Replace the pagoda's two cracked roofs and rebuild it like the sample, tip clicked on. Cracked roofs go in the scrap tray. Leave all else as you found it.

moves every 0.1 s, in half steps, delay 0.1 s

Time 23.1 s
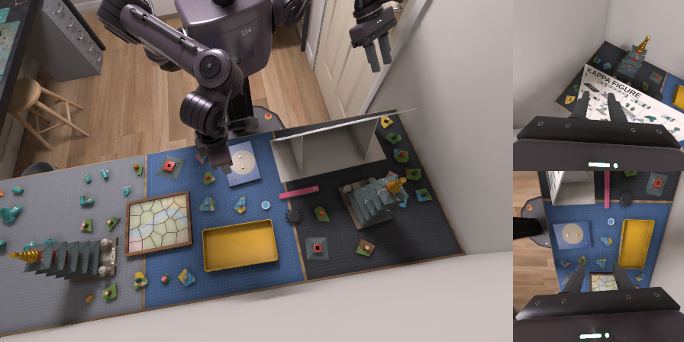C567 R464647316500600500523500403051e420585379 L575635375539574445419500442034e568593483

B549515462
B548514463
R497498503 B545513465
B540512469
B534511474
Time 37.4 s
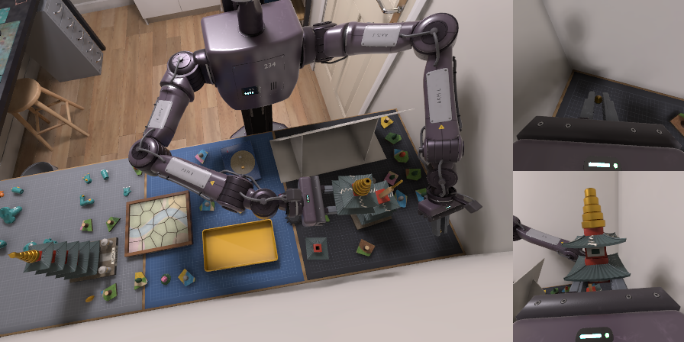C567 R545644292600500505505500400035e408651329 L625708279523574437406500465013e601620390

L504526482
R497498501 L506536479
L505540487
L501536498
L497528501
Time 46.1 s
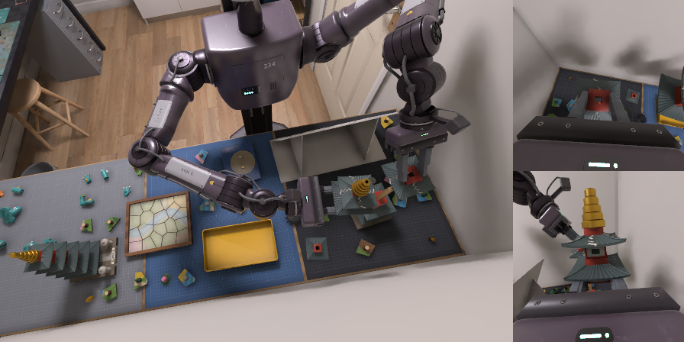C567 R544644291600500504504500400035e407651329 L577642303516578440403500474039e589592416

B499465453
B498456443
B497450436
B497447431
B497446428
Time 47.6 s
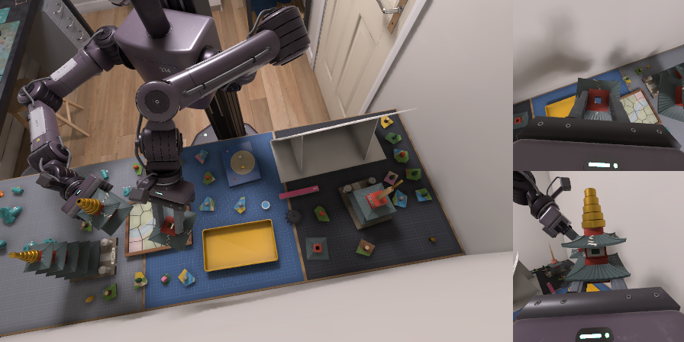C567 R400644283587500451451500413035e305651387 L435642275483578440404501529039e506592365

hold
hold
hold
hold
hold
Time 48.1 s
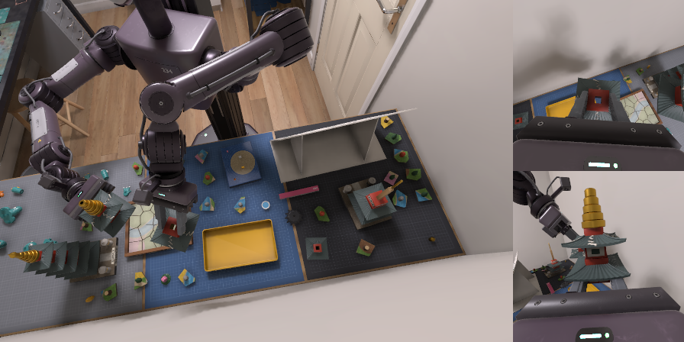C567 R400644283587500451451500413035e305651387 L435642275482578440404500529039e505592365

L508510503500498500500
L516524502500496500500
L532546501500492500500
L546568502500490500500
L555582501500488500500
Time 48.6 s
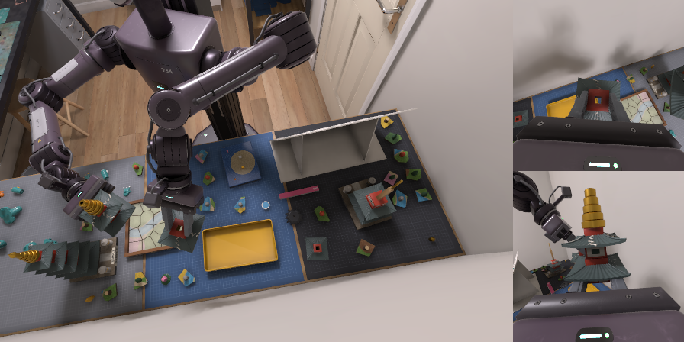C567 R401644283587500451451500413035e305651387 L439648275484578440403500525039e508594364

L559588501500486500500
L561590501500486500500
L559590501500486500500
L559590501500484500500
L561590503498484499500e529554490
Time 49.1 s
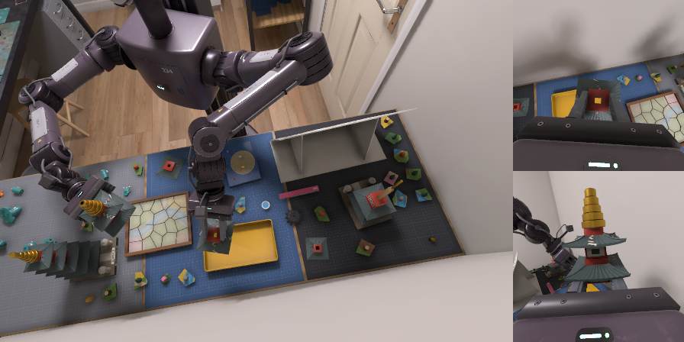C567 R401644283587500451451500413035e305651387 L457676274493579439401500512039e520608363

L561588501498486499500
L559588501500486500500
L547586500500488500500
L531582503500492500500
L518574502
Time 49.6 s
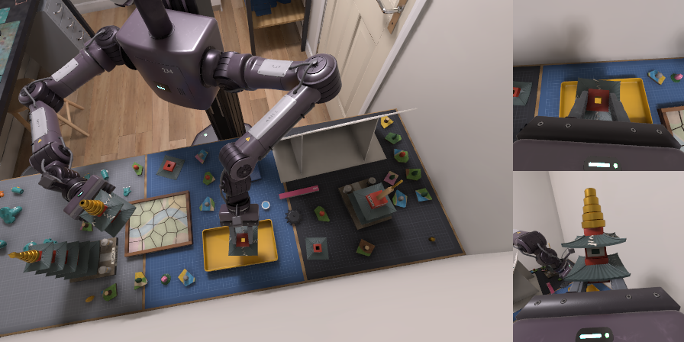C567 R401644283587500451451500413035e305651387 L472701273501578438400500499039e527622361

L506568502
L501554503
L499538504498500499515
L499526504
L499516504
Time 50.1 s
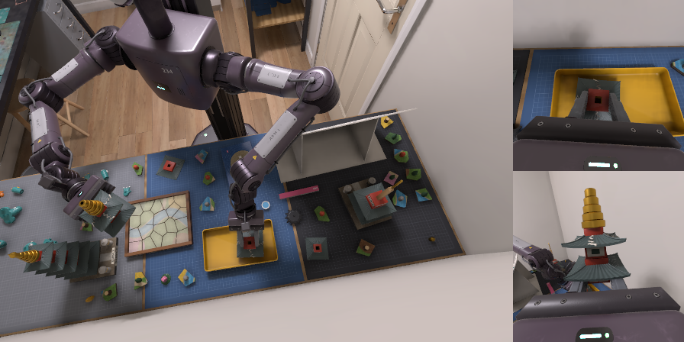C567 R401644283587500451451500413035e305651387 L474717273502578438400500498039e525625357

hold
hold
L501498503
hold
hold
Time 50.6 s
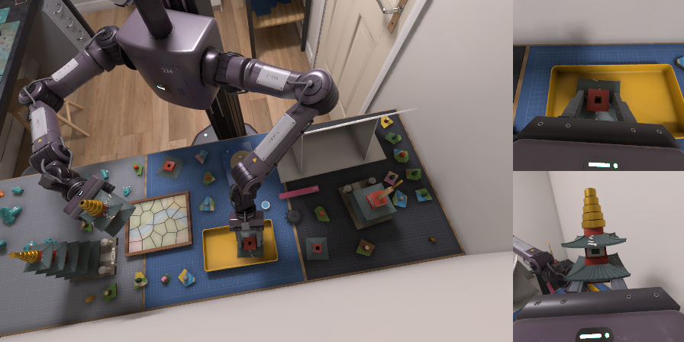C567 R401644283587500451451500413035e305651387 L473719273501578438400500498054e525625356

hold
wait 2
L499488504
L499480504
L501468503
L501460503
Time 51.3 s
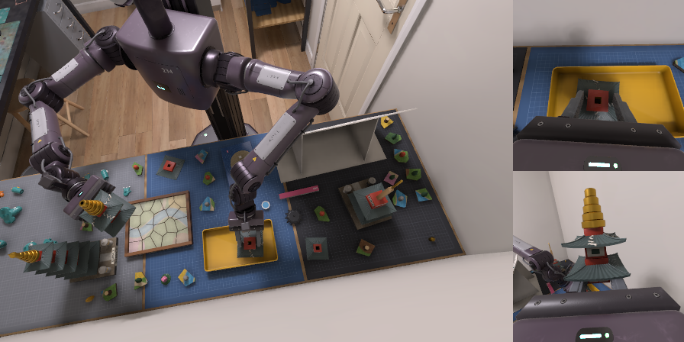C567 R401644283587500451451500413035e305651387 L473717273501578437400500498054e525625357

L499454504
L499454504
L501464503
L501476503
hold
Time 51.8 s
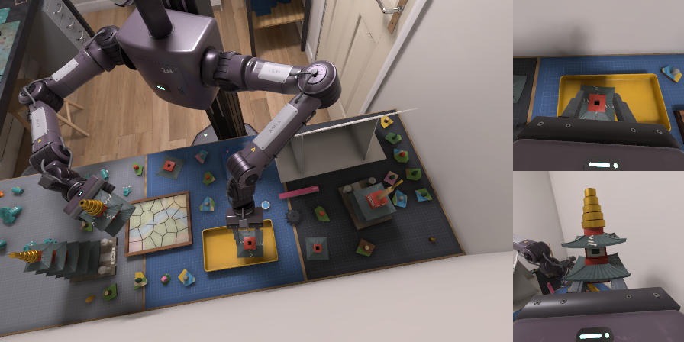C567 R401644283587500451451500413035e305651387 L474706273501578438400500498054e527623361

L501494503
hold
hold
B499499499
B492495491
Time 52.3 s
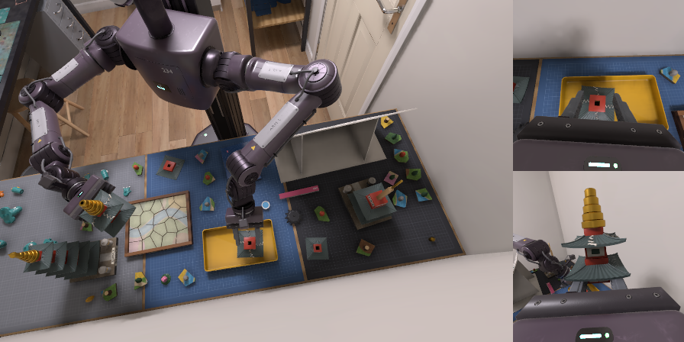C567 R401644283587500451451500413035e305651387 L474705273501578438400500498054e527623361

B480487477
L497492509 B467479464
B460475458
B461475459
B469480466
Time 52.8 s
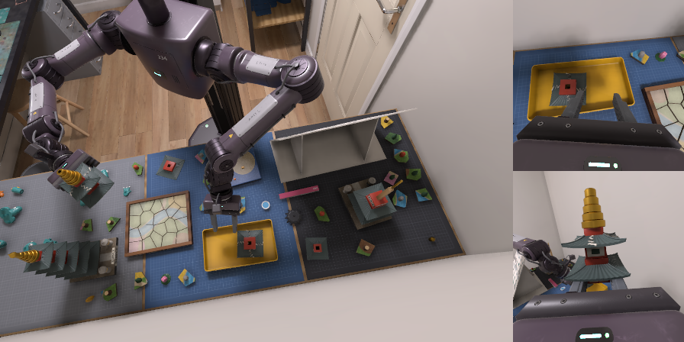C567 R380643304581500441441499419035e298651414 L451704286494578437400500509054e517622366

L507508494502500501500 B482489480
hold
hold
hold
hold
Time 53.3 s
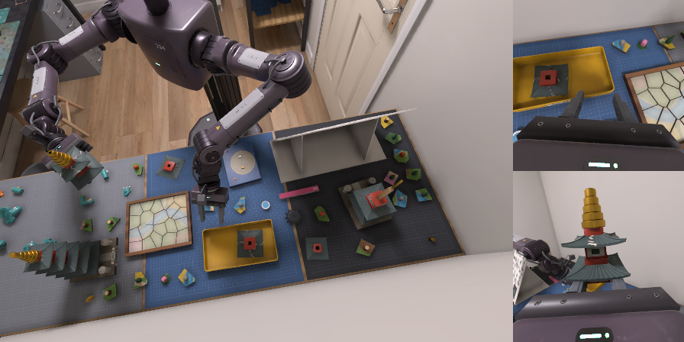C567 R373645311578501437437500422035e295651431 L443706291491579439401500514054e509622369

L498488510
hold
hold
hold
hold
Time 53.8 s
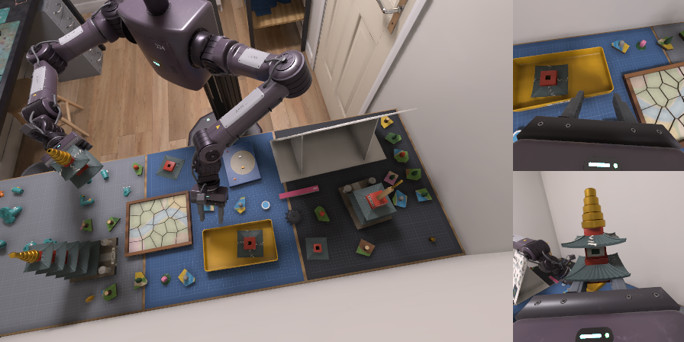C567 R372644313578500437437500422035e295651431 L442705292491578438401500514054e510623369

hold
L495496509500504500512
L488496515500510500500
L480498525501518498500
L472498535501526498500
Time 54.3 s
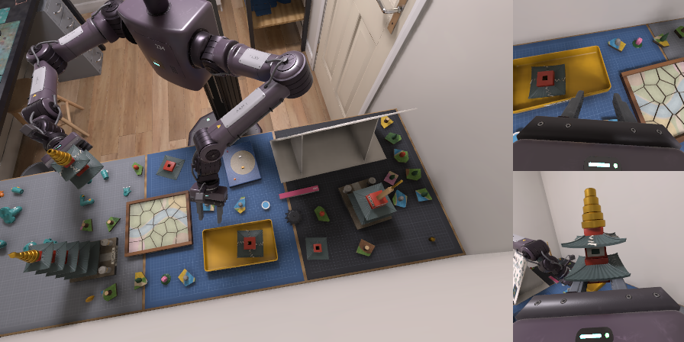C567 R372644313578500437437500422035e295651431 L441705293488578439402500520054e510623370

L465496543501534498500
L462496546501536498500
L462496546501536498500
L461498547501536498500
L461498547501536498500
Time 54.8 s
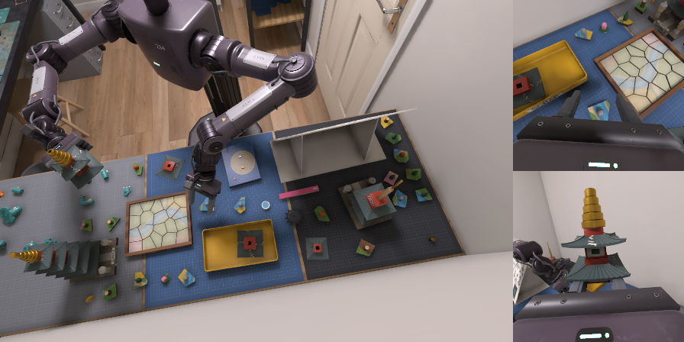C567 R372644313578500437437500422035e295651431 L430705304471579447413502550066e515628374

L461496547503536499500
L463496548503536499500
L464496546500536500500
L463498548501536498500
L463496548501536498500
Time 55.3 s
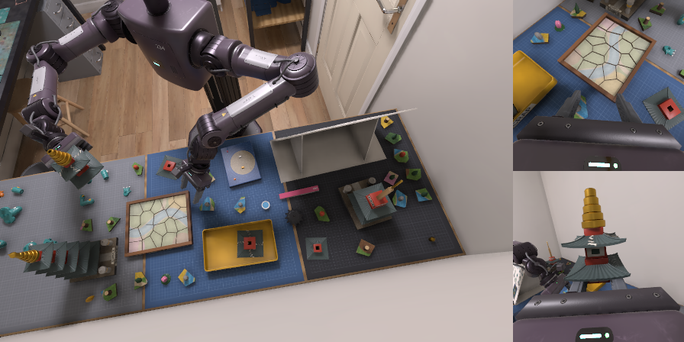C567 R372644313578500437437500422035e295651431 L419705317456580460436502577066e516629375

L463498548503538499500
L465498549503538499500
L465496549501536498500
L465496549501536498500
L463496548501536498500
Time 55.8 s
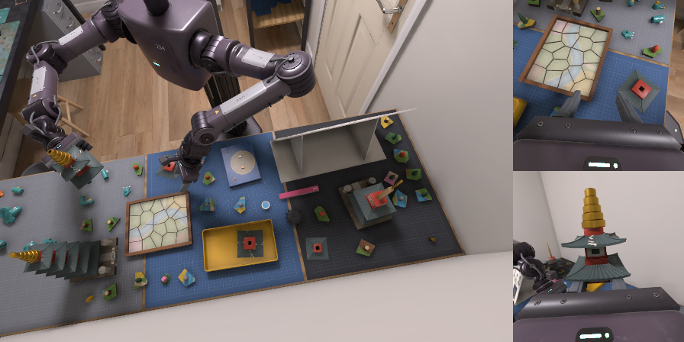C567 R372644313578500437437500422035e295651431 L409704329446582479467502594066e513625372

L465496549501536498500
L465498549503536499500
L466498547503536499500
L466496547500536500500
L467496548500536500500
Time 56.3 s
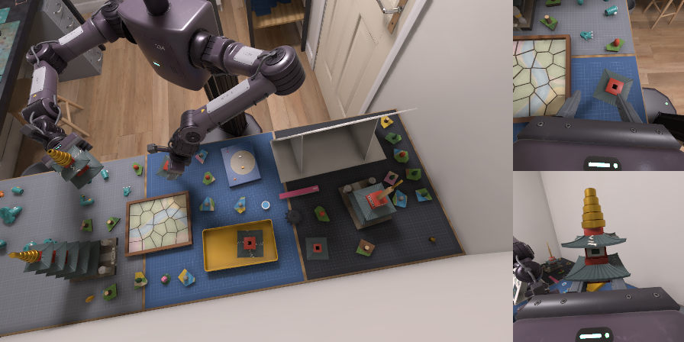C567 R372644313578500437437500422035e295651431 L399704342444583500501501600066e504616367

L470496546503534499500
L473496539503530499500
L481498529500522500500
L489498519500512500500
L495498509500506500500
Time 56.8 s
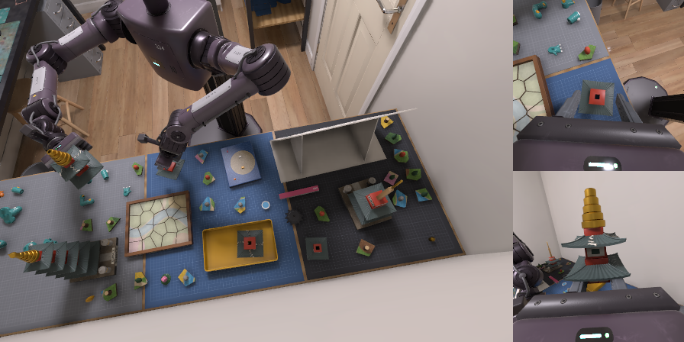C567 R372644313578500437437500422035e295651431 L391704352447583516528500596066e494610363

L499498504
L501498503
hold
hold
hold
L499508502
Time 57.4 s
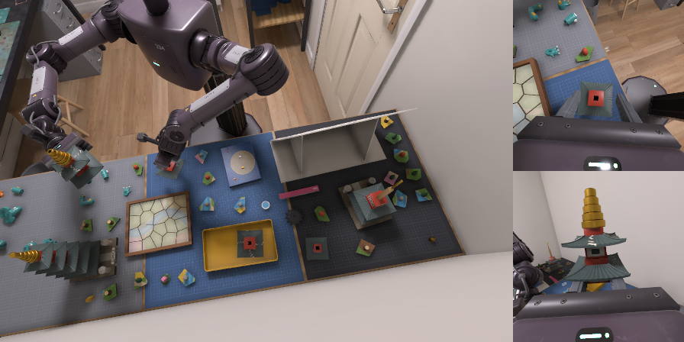C567 R372644313578500437437500422035e295651431 L391704352447583516529500596066e493610362

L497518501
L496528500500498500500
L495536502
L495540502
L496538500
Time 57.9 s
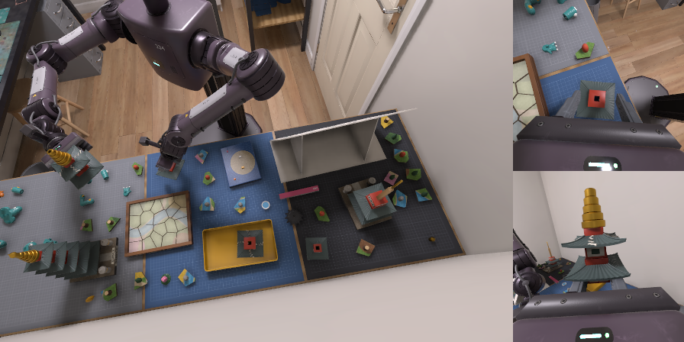C567 R372644313578500437437500422035e295651431 L390710352447583516528500596066e490611359

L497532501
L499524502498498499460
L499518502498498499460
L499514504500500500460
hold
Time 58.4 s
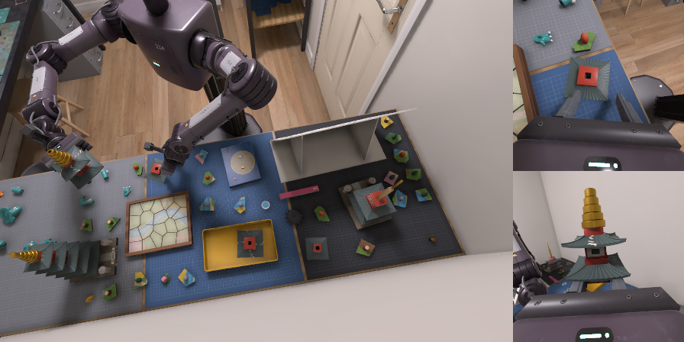C567 R372644313578500437437500422035e295651431 L390719352447584515528500596066e486614356

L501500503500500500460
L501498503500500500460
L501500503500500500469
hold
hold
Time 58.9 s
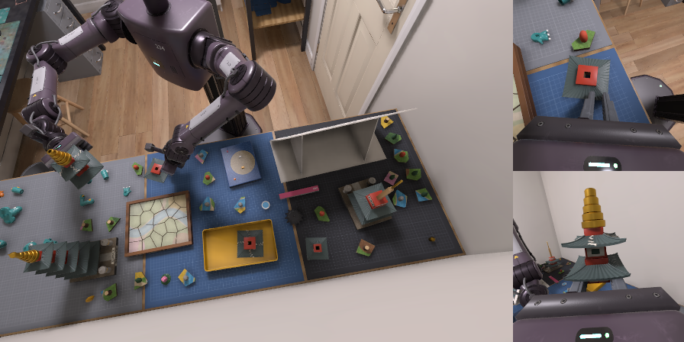C567 R372644313578500437437500422035e295651431 L390720352447583516528500596006e486614355

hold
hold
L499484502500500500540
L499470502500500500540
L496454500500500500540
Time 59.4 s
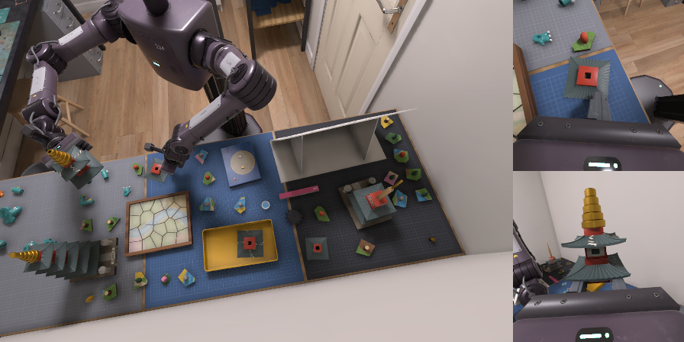C567 R372644313578500437437500422035e295651431 L390718352447583516528500596000e486614355

L485448499499500502540
L464464493501502503540
L447486489500504504540
L450512492500502504531
L463528495
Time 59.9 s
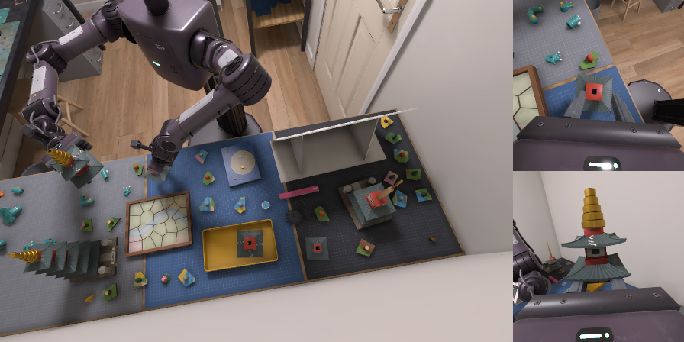C567 R372644313578500437437500422035e295651431 L381710350445582517530500596056e483610356

L481534499
L492532504499500502460
L499526504499500502460
L501522503500500500460
hold
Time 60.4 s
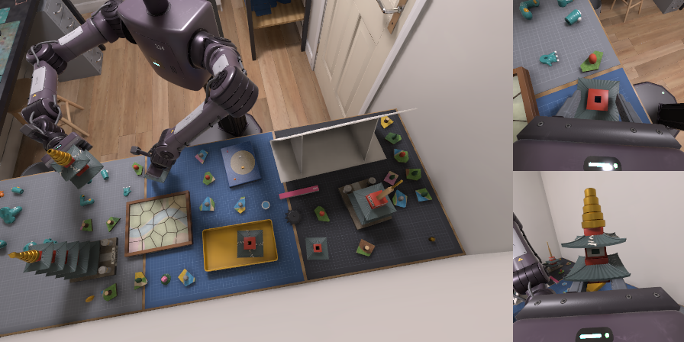C567 R372644313578500437437500422035e295651431 L377719349444581517529500596053e475615351

L499502502500500500460
L499498502500500500460
L501498503
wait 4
L501486503
L499472502
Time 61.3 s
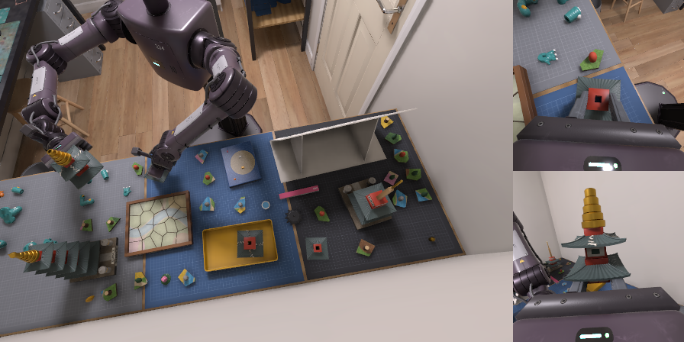C567 R372644313578500437437500422035e295651431 L377720349445581517529500596039e475614351

L499454502
L500438504e520482516
L501426503
L502420501
L508434495500496500500
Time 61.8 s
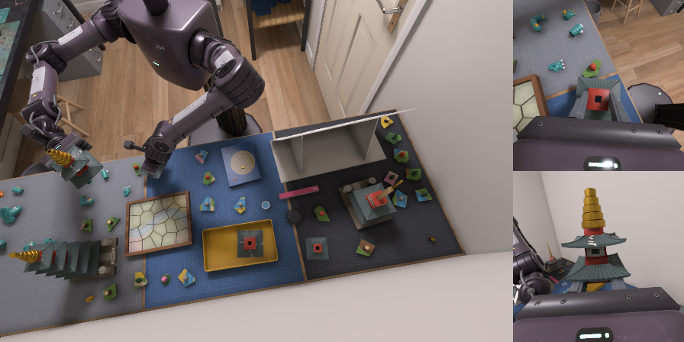C567 R372644313578500437437500422035e295651431 L377704349444581517529500596039e482608357

L520450486500488500500
L536454473500478500500
L550450463500472500500
L556444457500468500500
L560442454500464500500
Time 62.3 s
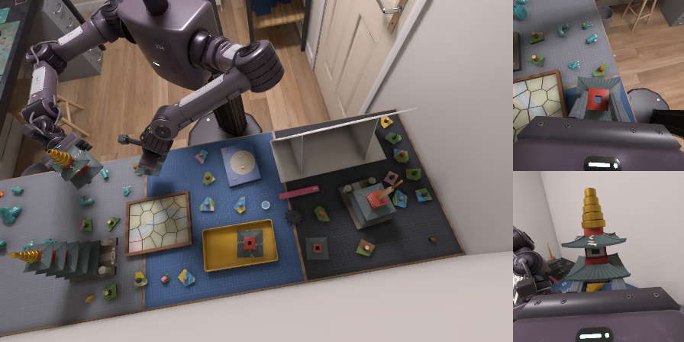C567 R372644313578500437437500422035e295651431 L386689342442581507511500599039e497608366

L560440452499462497500
L560440452499464497500e546520532
L562440453499464497500
L563442451500462500500
L563440451500462500500
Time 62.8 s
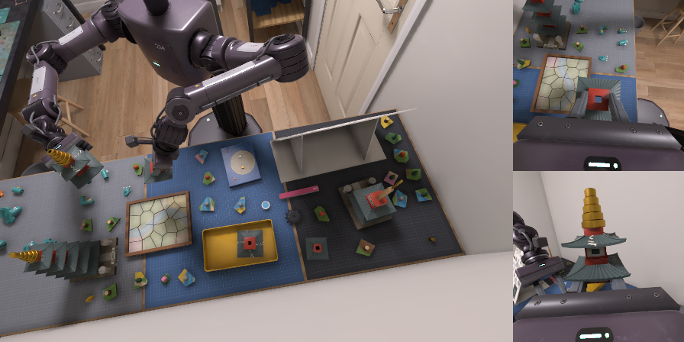C567 R372644313578500437437500422035e295651431 L401675330443581488480500598039e509614374

L565440451499464497500
L565440451499462497500
L564440453498462499500
L564438453498464499500
L567438452501464498500
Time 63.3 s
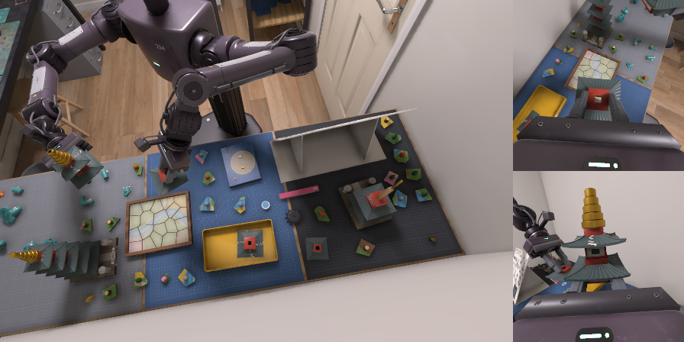C567 R372644313578500437437500422035e295651431 L421657315451581468445500583039e515615382

L567438452501462498500
L566440454498462499500
L565440456498462499500
L563440457498464499500
L558444459499468497500e471452515
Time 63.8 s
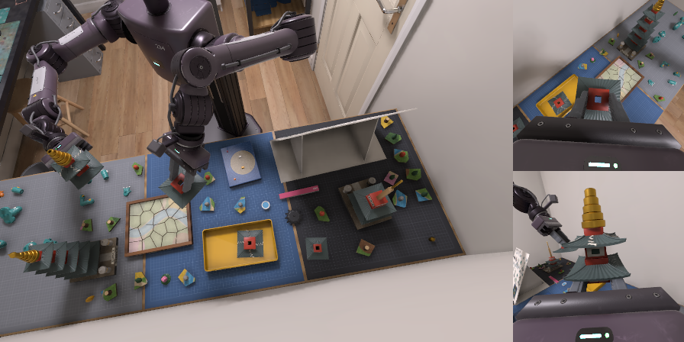C567 R372644313578500437437500422035e295651431 L439640301466581453419500559039e512606387

L554452464501470498500e469452514
L539464476500478500500e476468508
L522476487498488499500
L510488497498494499500
hold
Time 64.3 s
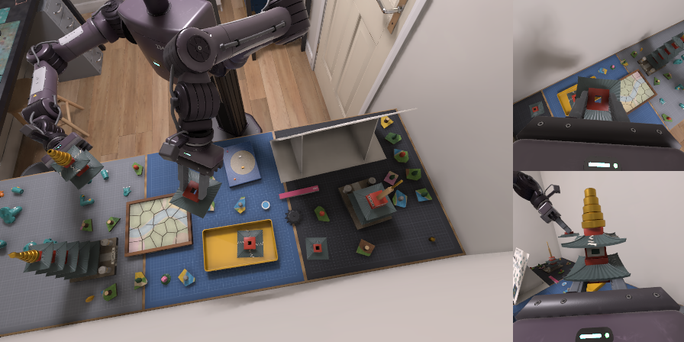C567 R372644313578500437437500422035e295651431 L450631293476581447409500541039e507599389

L500498504
L499498504500500500500
L499498504
B502503506
B505508516
B508515528
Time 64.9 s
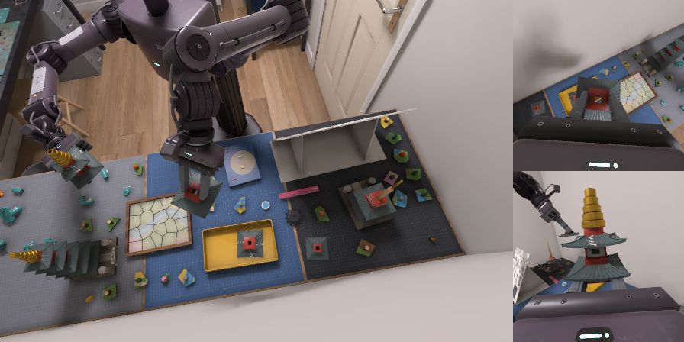C567 R373644313578500438438500422035e295651430 L451630293477581446408500540039e507598390

B510521539
B512526548
B515530557
B517534564
B518538570
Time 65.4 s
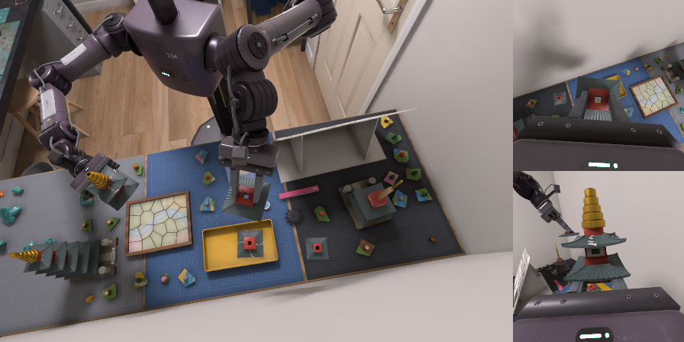C567 R405644297587500451451500413035e310651400 L485631290486581444403500525039e525598394

B518540573
B518540575
B518541576
B518540575
B518538572
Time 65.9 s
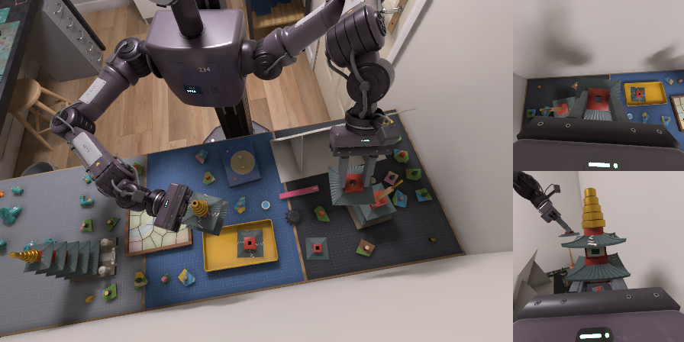C567 R467644282597500478478500403035e346651354 L546631298502581442400500497039e555598409

B517536567
B515532560
B513528552
B511523544
B509518534
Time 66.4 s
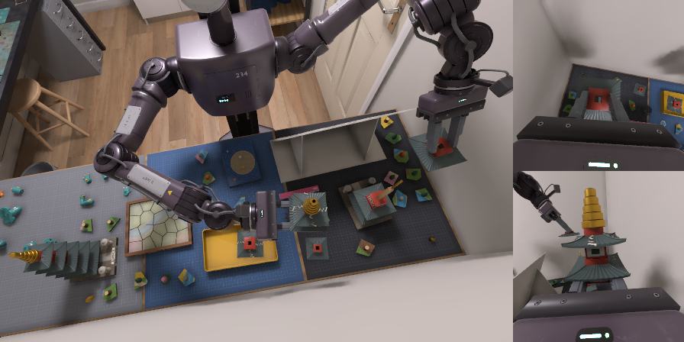C567 R522644283600500502502500400035e386651324 L595631318516581444404500472039e576598429

B506511523
B504505511
hold
hold
hold
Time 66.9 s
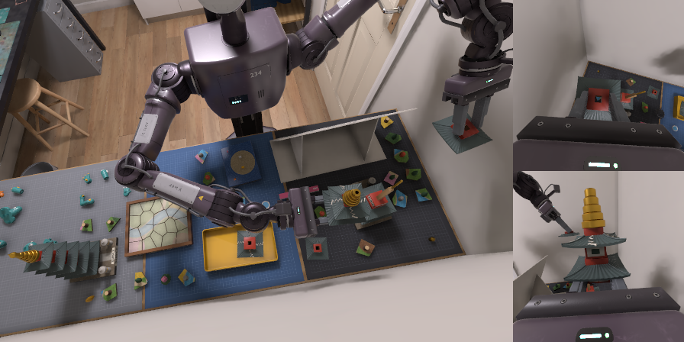C567 R539644286600500510510500400035e400651317 L608631327521581446406500465039e581598435

hold
hold
hold
hold
hold
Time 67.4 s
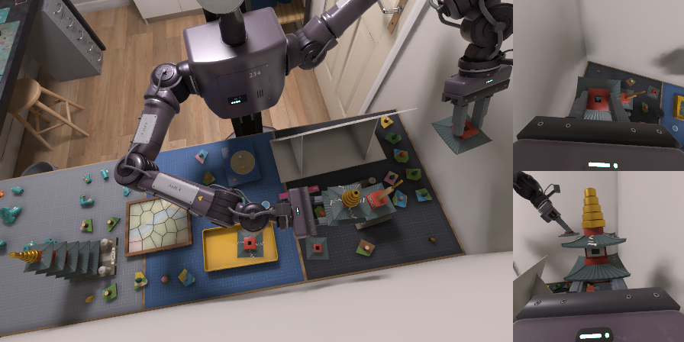C567 R539644286600500510510500400035e400651317 L608631327521581446406500465039e581598435

hold
L496498500
L489502496
L477506487500502500500
L458512474500504500500
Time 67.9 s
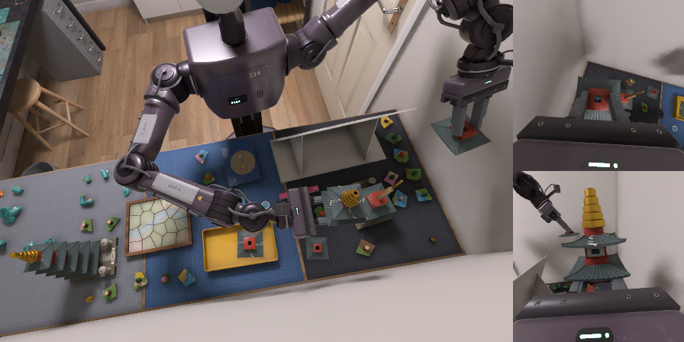C567 R538644286600500510510500400035e400651317 L607631326521581446406500465039e581598435

L442518461500504500500
L436522455500504500500
L433522452498506499500
L432524453498506499500
L433524456499504502500
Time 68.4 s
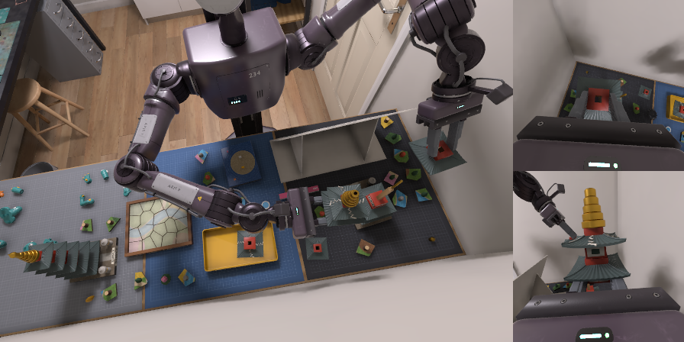C567 R538644286600500510510500400035e400651317 L593637315519581445405501469039e580595428

L439522458499504502500
L447522463500504500500
L465522479498504499500
L483520494
L495512502
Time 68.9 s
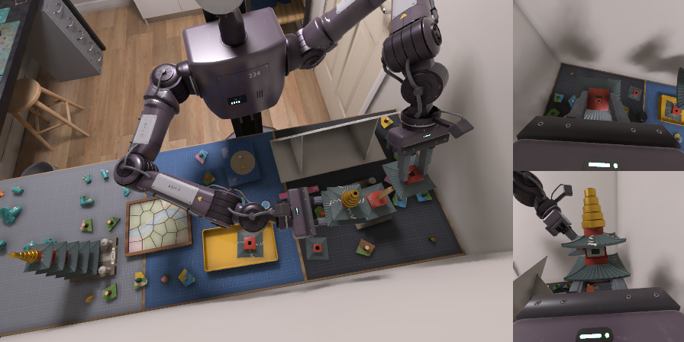C567 R538644286600500510510500400035e400651317 L578644304517581444404500472039e578592418

hold
L497506501
L497514501
L497520501
L499522504
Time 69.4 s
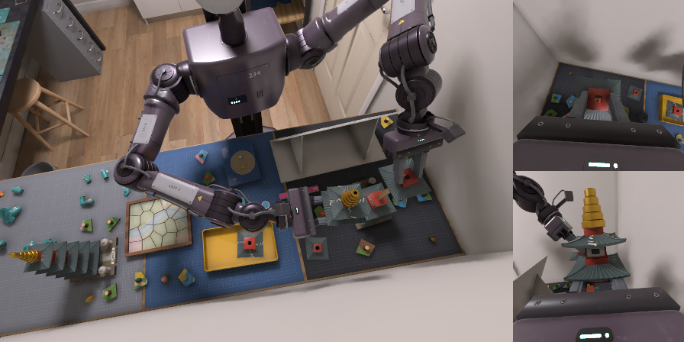C567 R538644286600500510510500400035e400651317 L578648304516581444404500472039e579593418

L499530504
L499536504
L497544503
L497548501
L497552501
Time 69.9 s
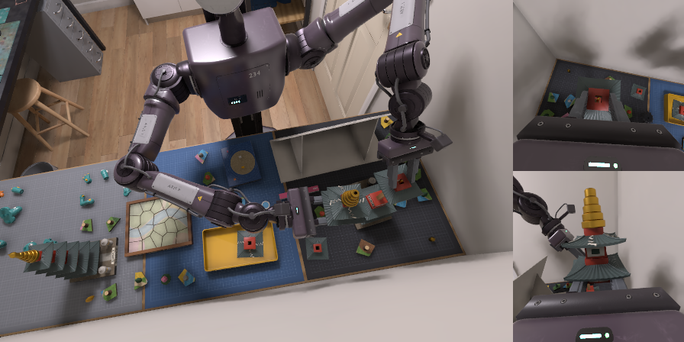C567 R538644286600500510510500400035e400651317 L578659304516581444404500472039e582597417

L497552501e515520482
L497552503
L497552503
L497552503
L499552504
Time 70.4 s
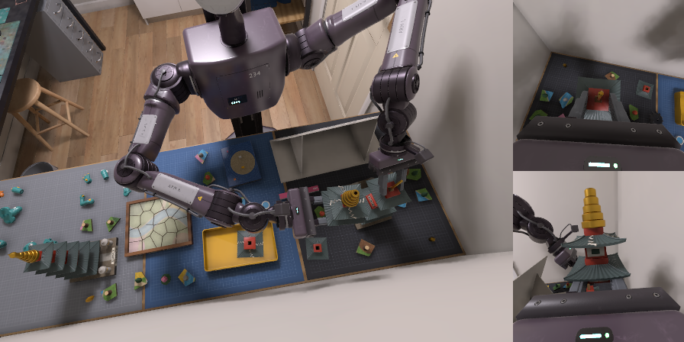C567 R538644286600500510510500400035e400651317 L578673304516581444404500472039e585601414

L497550503
L497546501
L499534502
L497522503500500500513
L497512503
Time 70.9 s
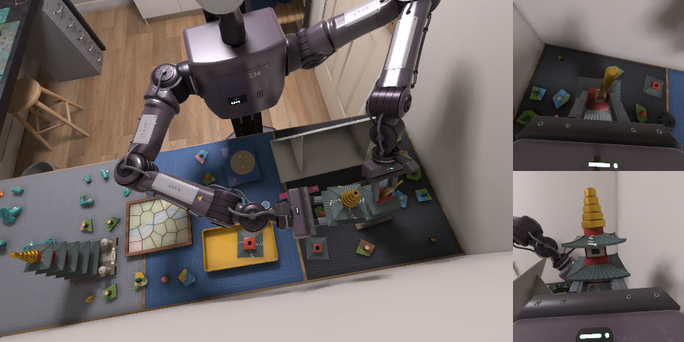C567 R538644286600500510510500400035e400651317 L578686304516581444404500472039e588604411

L497508501
hold
hold
hold
hold
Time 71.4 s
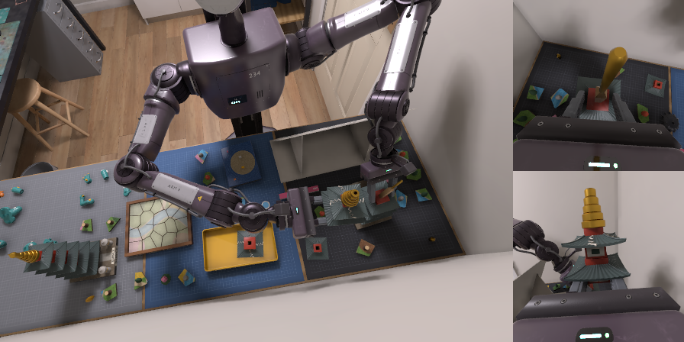C567 R538644286600500510510500400035e400651317 L578689304516581444404500472052e588605410

L499498504
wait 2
L497498501
L497496503
R504498506 L495488507
R514498509500498500500 L494480515
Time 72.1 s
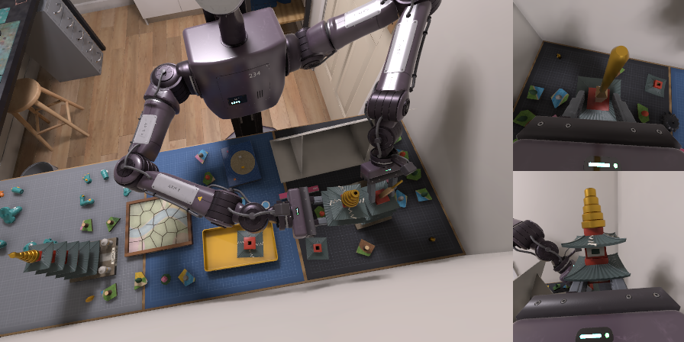C567 R538644286600500510510500400035e400651317 L578688304516581444404500472052e588605410

R524496515500496500500 L490464526
R533496521500496500500 L491450535
R537496522500496500500 L496442539500502500500
R539496521499496497500 L506442541498504499500
R539496521499494497500 L528442540496508499500
